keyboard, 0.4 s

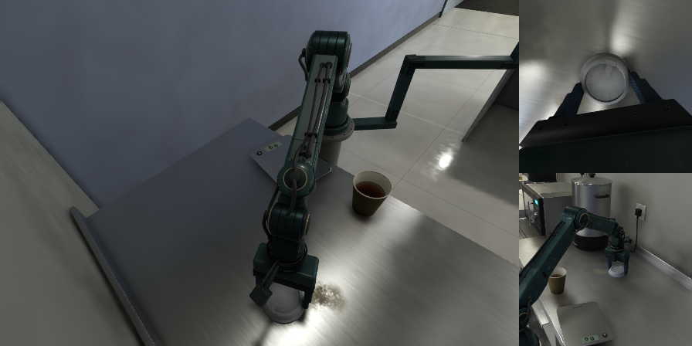R 8 559 183, -5 98 -17, -95 0 32, 83. Camera 589, -5 73 68, 100 7 0

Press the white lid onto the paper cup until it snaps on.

> d43 r59 w44 q3 x1
